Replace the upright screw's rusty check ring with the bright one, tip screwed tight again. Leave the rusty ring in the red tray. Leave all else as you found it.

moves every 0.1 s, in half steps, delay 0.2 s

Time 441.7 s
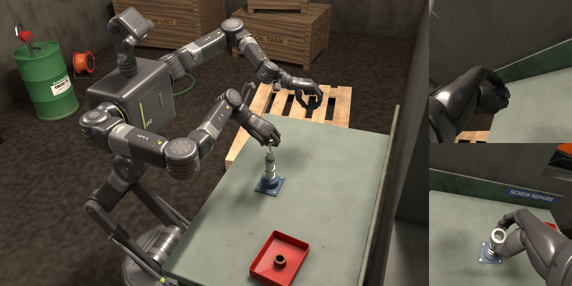C536 R535713534527591531575500434033t515520624i524568625m507568625r490543556l478542551e464675467 L582706579540591491408540503028t515475624i523432625m507432626r490457556l478458551e509656655

hold
R499510498
R503524497
R501532497
R497534499
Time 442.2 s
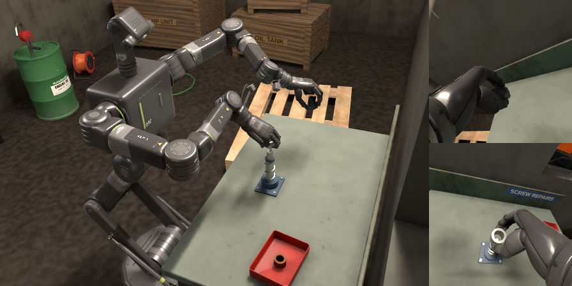C536 R536715534527591531575500434033t515520624i524568625m507568625r490543556l478542551e464677467 L582705579540591491408540503028t515475624i523432625m507432626r490457556l478458551e509656655

R496532499
R496532499
R497534499e502512506
R499526498
R499514498
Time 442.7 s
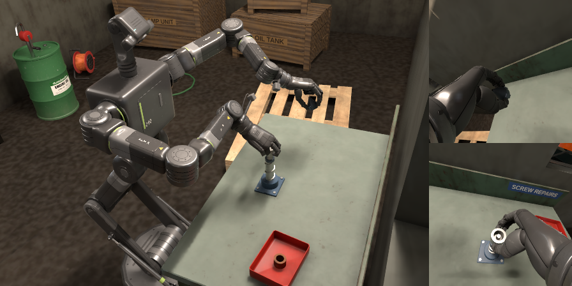C536 R536725534527591531575500434033t515520624i524568625m507568625r490543556l478542551e463682467 L582705579540591491408540503028t515475624i523432625m507432626r490457556l478458551e509656655

hold
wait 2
Rt501511498i499495499m500494498
Rt500501500i500500501m500499500 Lt501478493
R500494500t500499500i500501500m500501500
R498490501t500499500i500502500m500502500
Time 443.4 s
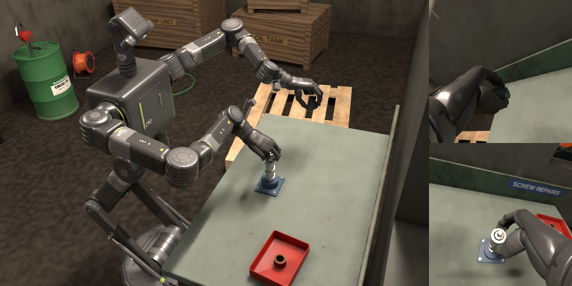C536 R536728534527591531575500434034t515519625i524568625m507568625r490543556l478542551e463683467 L582705579540591491408540503028t515475624i523432625m507432626r490457556l478458551e509656655

R498478501t501499500i500503500m500503500
R496466499t501498500i500503500m500503500 L495496497500498500500
R496446499t500493500i500509500m500510500r500499502l501498502 L489494491501494502500
R494432495t500491500i500513500m500513500r500498506l500499503 L480494483499490504500
R490426480t500494500r500499505l500498506e496458487 L468496470498484507500
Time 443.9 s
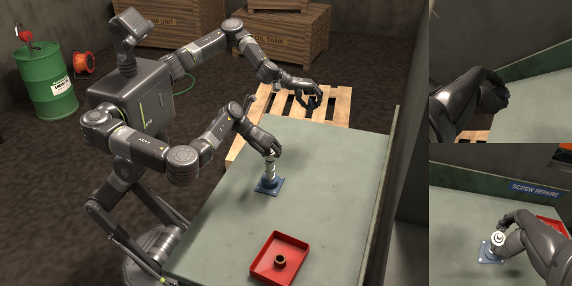C536 R536721534528591531575500434044t515515625i524573625m507574625r490542557l478541551e464680467 L581705579539592492408539501028t515475624i523432625m507432626r490457556l478458551e509655654

R482434462500502500500l500499504e485458471 L458498461497478509500
R471458436r500500502 L451496450497472511500
R463482415501502502500r500500502l500500502 L445494444496468514500
R459496404501504502500t500501500i499501500r500500502 L442496443497466516500e529474418
R457498402500504500500r500500502 L442496443497466516500
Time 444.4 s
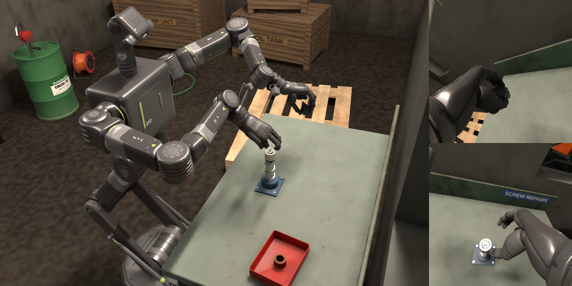C536 R531708522528591530574500433060t515508625i524584625m507584625r490541563l478540557e457673457 L571706568532595497407531481028t515475624i523432625m507432626r490457556l478458551e516651641

R458498406500504500500r500500502l501500501e432498435 L443494445497466516500
R458498406500504500500l501500501e423496436 L442496447497468516500
R459496408498504501500r500499501e424498444 L443496446497468516500
R458498406r500499501e419500448 L443496446496468514500e506484412
R461498408500504500500e417500455 L443496446496468514500e495470411
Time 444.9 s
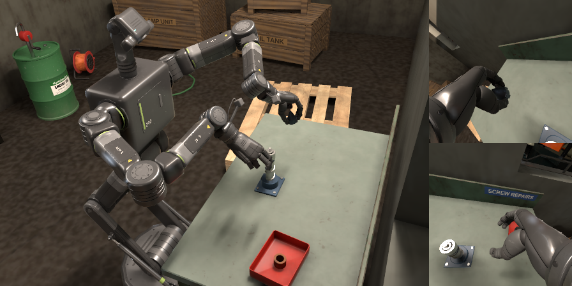C536 R521708496529591529571500430060t515509625i523584625m507584625r490541565l479540559e438673439 L556706554518598501414516452028t515475624i523431625m507432626r490457556l478458551e521647618

R461498408e417500461 L443496446497466516500e487462412
R462498420500504500500 L443496446497466516500e481462414
R468496432 L447498450496468514500e477466421
R479496452 L455512457495472512500e481480433
R486498469 L466528471497480509500e490502449
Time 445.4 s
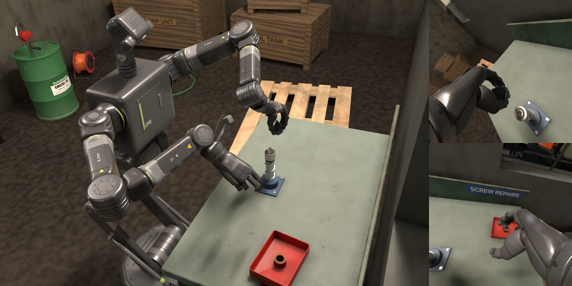C536 R511708474530591528569500428060t515509625i523584625m507584625r490540566l479540559e417673430 L540706539505600501431504428028t515475624i523431625m507432626r490457556l478458551e518638596

R494498487 L481534487498488507500
L493528498
R499496504 L499514503
R499496503500502500500 L499504503
hold
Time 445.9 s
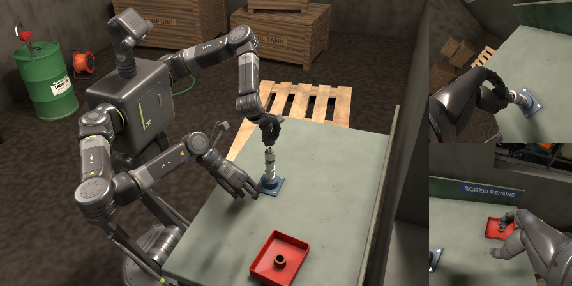C536 R510708469529591528569500428060t515509625i523584625m507584625r490540566l479540559e413673428 L536713534500600500439500421028t515475624i523431625m507432626r490457556l478458551e517640589

hold
R499498503
hold
R500498506 L502496506
R500498508 L502496508
hold
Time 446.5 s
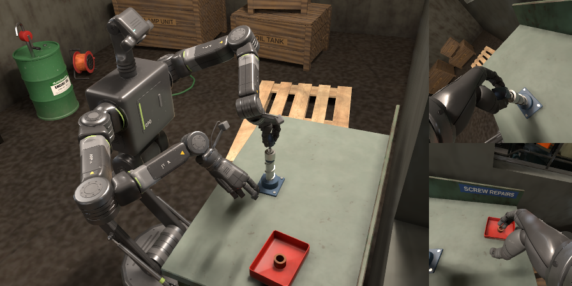C536 R509708469530591528569500427060t515509625i523584625m507584625r490540566l479540559e413673429 L536713534500600500439500421028t515475624i523431625m507432626r490457556l478458551e517640589

L499498504
hold
hold
L498508501
L496518499
L498520501
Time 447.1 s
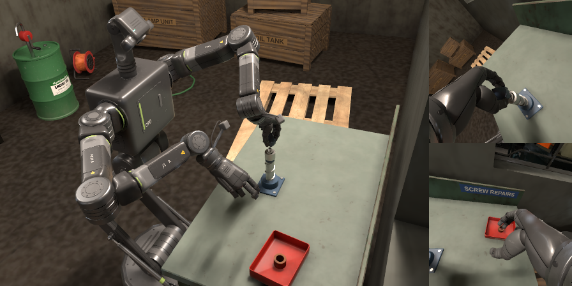C536 R510708470530591528569500427060t515509625i523584625m507584625r490540566l479540559e413673429 L536713535500600500439500421028t515475624i523431625m507432626r490457556l478458551e517641589

L499516503
L499512503
L499510503
L499508503
L499506503
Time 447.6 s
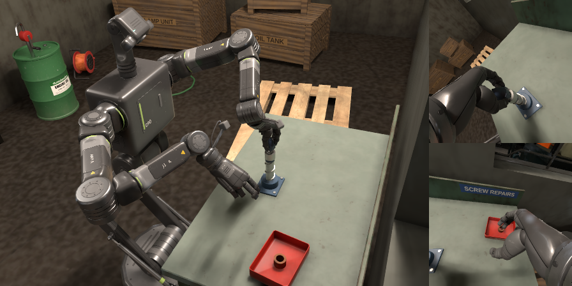C536 R510708470530591528569500427060t515509625i523584625m507584625r490540566l479540559e413673429 L536719534500600500439500421028t515475624i523431625m507432626r490457556l478458551e518644588

hold
hold
L499500504500528500500
L497502505500558500500e502482533
L497502505498586501500
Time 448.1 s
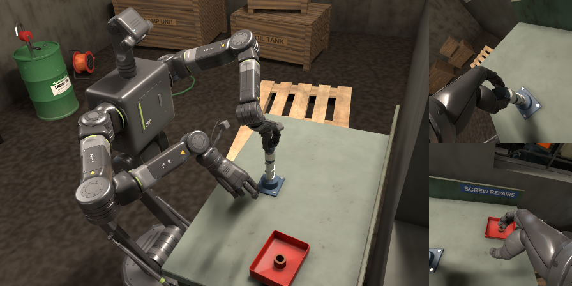C536 R509708470530591528569500427060t515509625i523584625m507584625r490540566l479540559e413673429 L536720534500600500437500422028t515475624i523431625m507432625r490457556l478458551e518644589

L499500504498604501500
L500500506500612500500e506490592
L499500504500614500500
L499500504500614500500e499508605
L499500504500612500500
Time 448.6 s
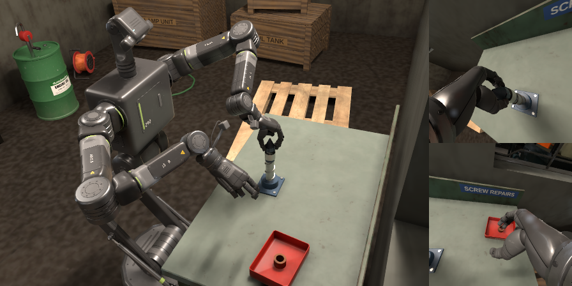C536 R509708470530591528569500427060t515509625i523584625m507584625r490540566l479540559e413673429 L536720534500600500400500496028t516475624i523431625m507432625r490457556l478458551e520640609

L500500506500602500500e491512585
L500500506500590500500t500479494i500510497e487498559
L499500504500582500500
L499500504498572501500
L501500504498564501500
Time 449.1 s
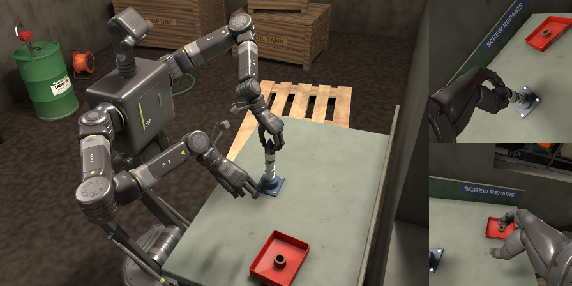C536 R510708470530591528569500427060t515509625i523584625m507584625r490540566l479540559e413673429 L535720535500600501436499577028t516475624i523431625m507432625r490457556l478458551e517641627

L501500504500560500500e508542520
L501500504500564500500e515574522
L501500504501568502500e518596517
L501498504499572503500e516598499
L501498504498580501500e517594480
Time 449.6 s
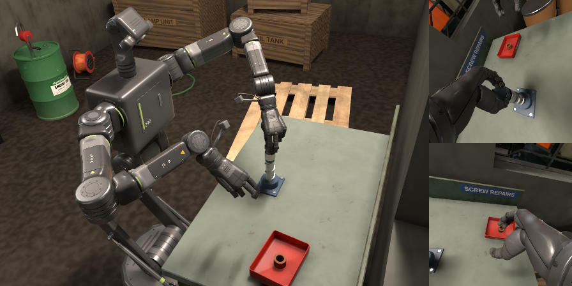C536 R509708470530591528569500427060t515509625i523584625m507584625r490540566l479540559e414673429 L535720535500600501490499600028t516475624i524431625m507432625r490457556l478458551e520655632

L501498504500596500500
L501498504500610500500
L501498502500614500500t499480494m498511496
L501498502501614502500
L501498502501614502500e502494386
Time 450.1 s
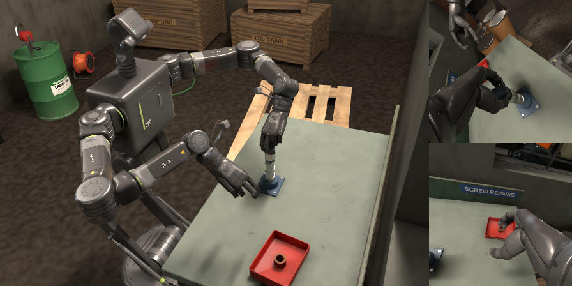C536 R510708470530591528569500427060t515509625i523584625m507584625r490540566l479540559e414673429 L535720535501600500568499573028t516474624i524430625m507432625r490457556l478458551e524671618

L501498502500616500500
L500498500500618500500e487480391
L500498500502614499500e482462401
L500496500502614499500e476446417
L498496501502608499500e478450436
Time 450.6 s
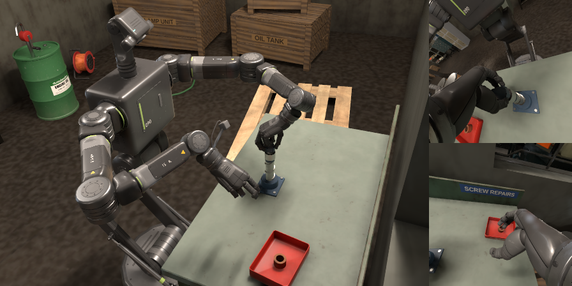C536 R510708470530591528569500427060t515509625i523584625m507584625r490540566l479540559e414673429 L536720535500600499598500478028t516474624i524430625m505432625r490457556l478458551e523667591

L498496501502592499500
L498496501500566500500t498480494m500510497e489476478
L498496501500534500500
hold
hold
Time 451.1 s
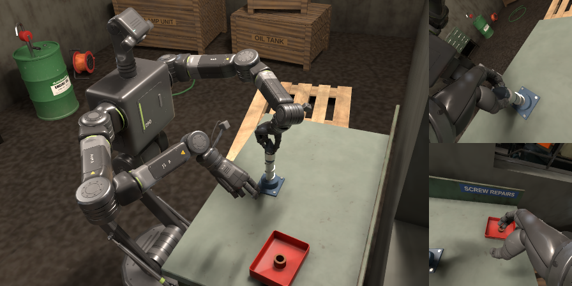C536 R510708470530591528569500427060t515509625i523584625m507584625r490540566l479540559e413672429 L536720535500600500554500416028t515474624i524430625m506432625r490457556l478458551e520659581

hold
L497498503500498500500t499488497i500507499m500507498
Lt500498500i500501500m500501500
L496498501500496500500t500501500i500499500m500499500
L498498501498496501500t500501500i500498500m500498500
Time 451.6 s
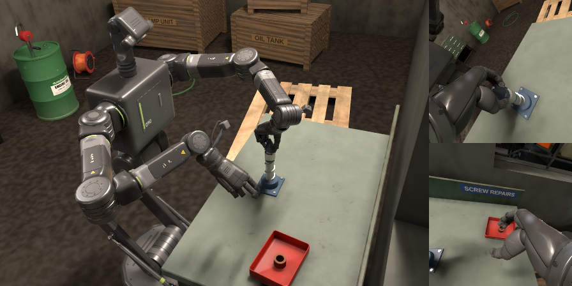C536 R510708470530591528569500427060t515509625i523584625m507584625r490540566l479540559e413672429 L536720535500600501553500415030t514476624i524430625m506431626r490457556l478458551e520659581

L498498501498494501500t500501500i500498500m500498500
L499498503500486500500t500502500i500497500m500498500
L499498503500464500500t500507500i500493500m500492499r500502502l500501502
L499498504500442500500i500494500m500492499r500501504l500501503
L499500504500418500500i500497500m500495499r500503504l501502506e511510528
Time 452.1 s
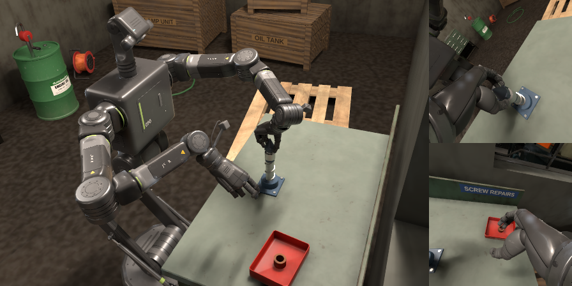C536 R509708470530591528569500427060t515509625i523584625m507584625r490540566l479540559e413672429 L536720535500600500564500423039t515479624i524425625m506426626r490457556l478459551e520660582

L499498504500398500500m500499500r500501506l500501504
L501498504499388498500m500501500r500500504l500500502e517502574
L499498504500386500500r500500504l500500502
L499496503498388501500e511492601
L499496503498386501500r500500502
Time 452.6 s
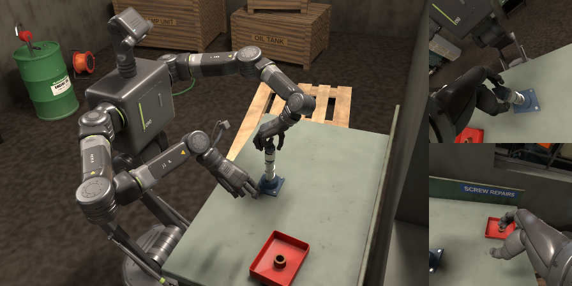C536 R510708470530591528569500427060t515509625i523584625m507584625r490540566l479540559e413672429 L536720535500600501600500502047t515484624i524422625m506422625r490459564l478460557e524661597

L499496503497388499500l501500501e497482612
L497500503499388498500r500500501l501500501
L497498503499390498500e482466589
L498496501497394499500l500500501e476448570
L498496501496408499500
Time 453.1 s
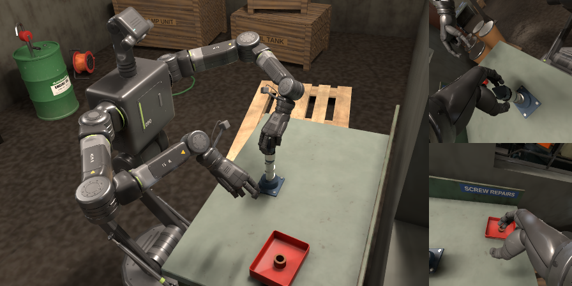C536 R510708470530591528569500427060t515509625i523584625m507584625r490540566l479540559e413673429 L536720535500600502549498587047t515484624i524422625m506422625r490460566l479460559e522656624

L496496501498422501500e475424514
L496500501500428500500
L497498499500438500500
L497498499498452501500
L498496501500458500500e475438460
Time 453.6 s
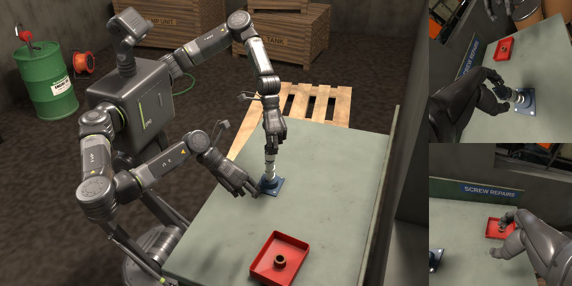C536 R510708470530591528569500427060t515509625i523584625m507584625r490540566l479540559e413673429 L536720535500600500480499598047t515484624i524422625m506422625r490460566l478460559e515635625

L499496503500460500500e484468476
L499498503500462500500e495490491
L499500503500460500500e507512502
L498498501500444500500e521538512
L500498500500420500500e531560507
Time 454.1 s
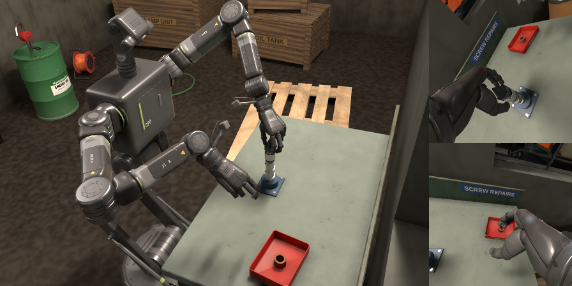C536 R510708470530591528569500427060t515509625i523584625m507584625r490540566l479540559e414673429 L535720535500600500447499585047t515484624i524422625m506422625r490460566l478460559e512627620

L502496499499404498500e536568482
L500496500499394498500
L498496501500390500500
L498498501500386500500
L496500501502386499500
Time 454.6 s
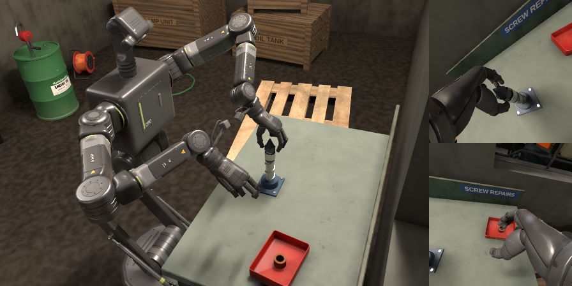C536 R510708470530591528569500427060t515509625i523584625m507584625r490540566l479540559e414673429 L536720535500600499401500515047t515484624i524422625m506422625r490460566l478460559e519638611

L496500501502386499500e494512401
L496498501500386500500
L499498503501386502500
L499500503501396502500e491522438
L499500503500414500500
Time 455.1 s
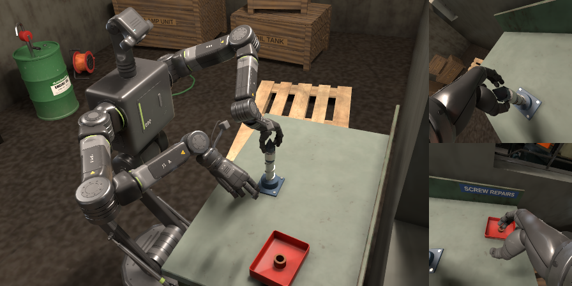C536 R510708470530591528569500427060t515509625i523584625m507584625r490540566l479540559e414673429 L536720535500600499436500423047t515484624i524422625m506422625r490460566l478460559e518643588

L496498501500440500500e492508469
L497498503500472500500
hold
L499498504500500500500
L501498502
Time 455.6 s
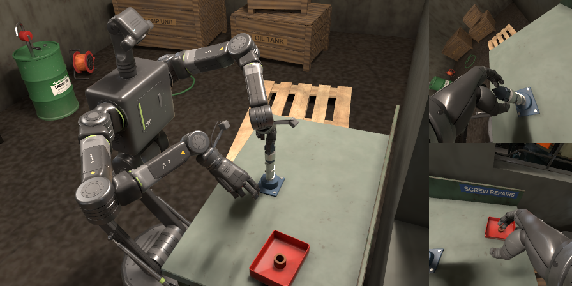C536 R510708470530591528569500427060t515509625i523584625m507584625r490540566l479540559e413672429 L535720535500600500477500403047t515484624i524422625m506422625r490460566l478460559e517645581

hold
hold
Lt500495500i500505500m500505500
hold
Lt500495500i500505500m500505500
Lt500496500i500505500m500505500
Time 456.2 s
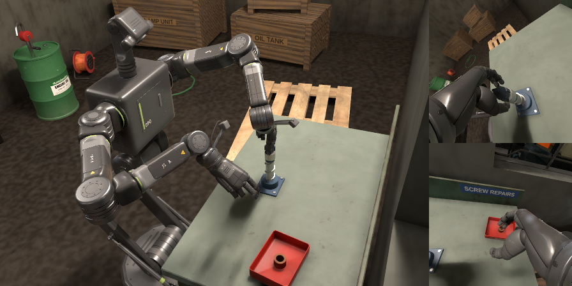C536 R510708470530591528569500427060t515509625i523584625m507584625r490540566l479540559e413673429 L536720535500600500477500403042t515482624i524425625m506424625r490460566l478460559e517645581

Lt500501500i500505500m500505500
Li500505500m500499500
Lt500495499i499501499m500501499
Lt501486497i499504498m500505498r500500498l501500498
Lt501483497i499506499m500508498r500500497
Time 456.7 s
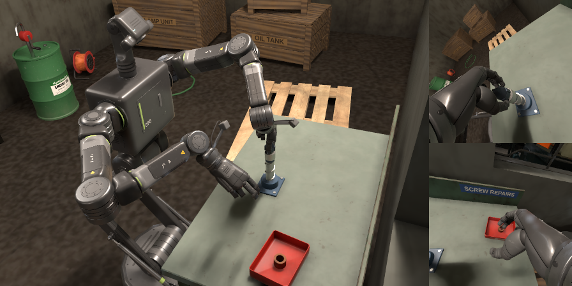C536 R510708470530591528569500427060t515509625i523584625m507584625r490540566l479540559e413673429 L536720535500600500477500403036t515480624i524431625m506428625r490460566l478460559e517645581

Li499507499r500500497l501500497
L499498504500512500500r500500497
L499498504500538500500m500508498r500500497l500500498
L499498504500564500500r500500497l500500498
L501498504500588500500
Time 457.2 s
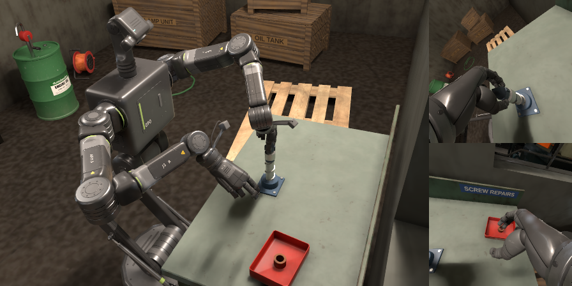C536 R510708469530591528569500427060t515509625i523584625m507584625r490540566l479540559e413673429 L536720535500600500466500406032t515477624i524432625m506429625r490460562l479460556e517644582

L501498504500600500500t500483496i499506498m500508497r500499497l500499498e503468556
L501498504500606500500t500481495i499507498m500509497l500499498
L501498504500606500500t500479494i499507498m500510497r500499498l500499498
L501498504498606501500r500499498l500499498e506490586
L501498504498606501500
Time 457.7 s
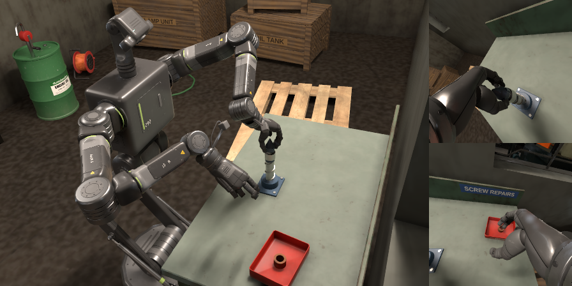C536 R509708470530591528569500427060t515509625i523584625m507584625r490540566l479540559e414673429 L536720534500600500406500467031t516478624i524433625m506430625r490459558l478459553e518638598

L501498504500604500500r499499499e501504598
L501498504500604500500
L501498504498602501500e501538598
L501498504498596501500
L501500504498582501500
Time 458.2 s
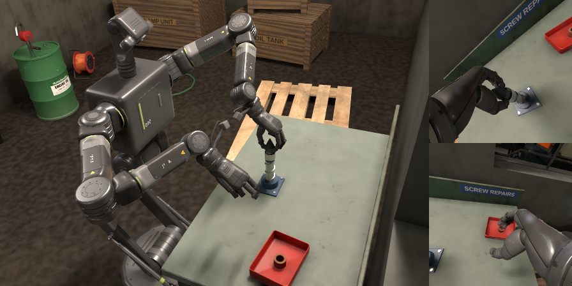C536 R510708470530591528569500427060t515509625i523584625m507584625r490540566l479540559e413673429 L535720535499600501418499558031t516477624i524433625m506429625r490458556l478458551e519641622

L501500504498568501500
L503498503498564501500t498480495r500499499
L503498501498564501500e505538522
L503498501498562501500e512570519
L503498501499564503500e516588512
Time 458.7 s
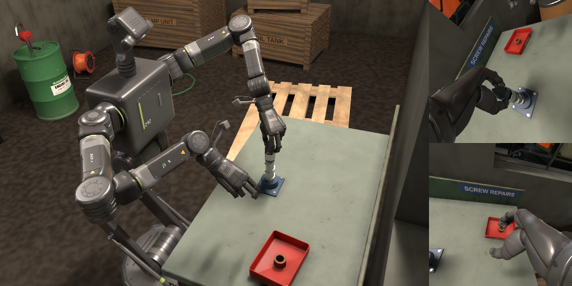C536 R510708470530591528569500427060t515509625i523584625m507584625r490540566l479540559e414673429 L535720535500600501472500596031t515477624i524433625m506429625r490457556l478458551e518647632

L503498501501572502500e516596497
L503498501501582502500e517590474
L503498501501590502500
L503498501499600503500
L503498501499606503500
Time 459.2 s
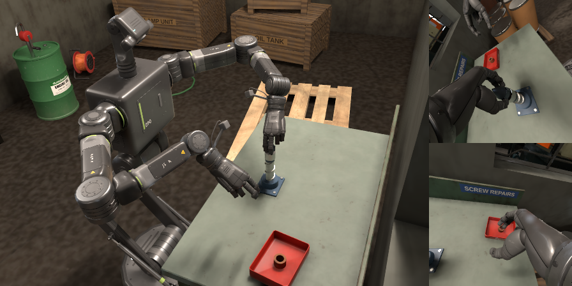C536 R510708470530591528569500427060t515509625i523584625m507584625r490540566l479540559e413673429 L536720535501600501539499592031t515476624i524432625m506429625r490457556l478458551e522668628

L500498500501606502500
L500498500501606502500t499482495i498509498m500512496e506496391
L500498500500606500500
L498498501500606500500e494484393
L498498501502606499500
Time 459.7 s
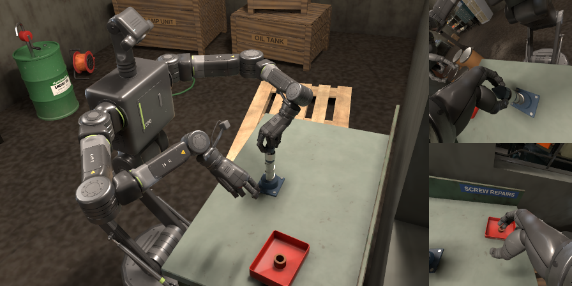C536 R510708470530591528569500427060t515509625i523584625m507584625r490540566l479540559e414672429 L536720535501600500598500520030t514475624i524431625m505429625r490457556l478458551e525671603

L498498501502606499500e483462411
L498498501503608501500e478452423
L498498501502600499500e481454439
L497498503502582499500e486466462
L497498503500560500500
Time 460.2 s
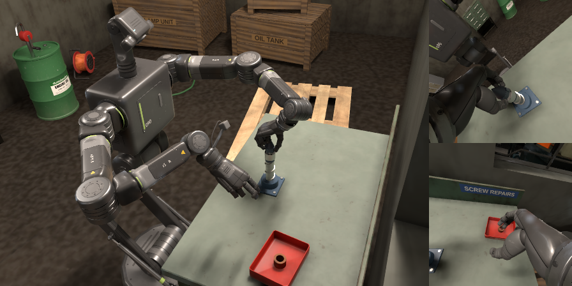C536 R510708470530591528569500427060t515509625i523584625m507584625r490540566l479540559e413673429 L536720535500600500573500432030t513476624i524432625m505429625r490457556l478458551e521662583

L499498503501530502500
hold
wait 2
Lt501489498i499504499m501506498
L497498503499498498500t500499500i500501500m500501500
L497498503499496498500t500501500i500499500m500499500
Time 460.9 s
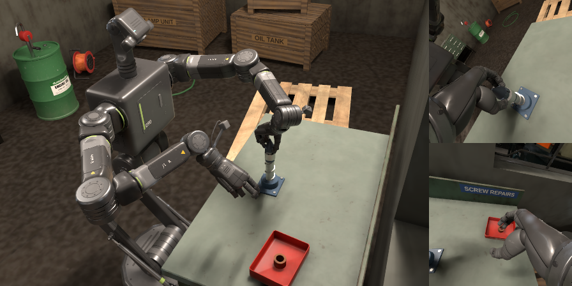C536 R510708470530591528569500427060t515509625i523584625m507584625r490540566l479540559e413673429 L536720535500600500553501415030t513476624i524433625m505429625r490457556l478458551e520660581

L499498503498496501500t500501500i500498500m500499500
L499498503498492501500t500501500i500497500m500498500
L499498503500486500500t500502500i500497500m500498500
L497498503500466500500t501506500i499491500m500494500r500502502l500501501e503504501
L497498503500442500500i499490500m501495500r500502506l500501503
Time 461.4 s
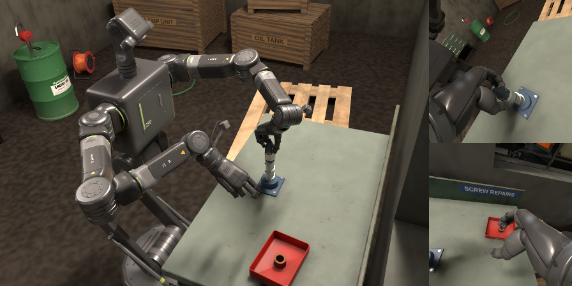C536 R510708470530591528569500427060t515509625i523584625m507584625r490540566l479540559e413673429 L536720535500600500557500418036t513479624i525430625m505427625r490457556l478458551e520660581

L499498503500416500500t501503500m501497500r500500505l500501503
L501500504500398500500t501501500i500499500m501500500r500500503l501501505e515508548
L501498504500390500500r500500502
L499498504498388501500r500500502l500500503
L499496504497388499500r500500502l500500502e512492605
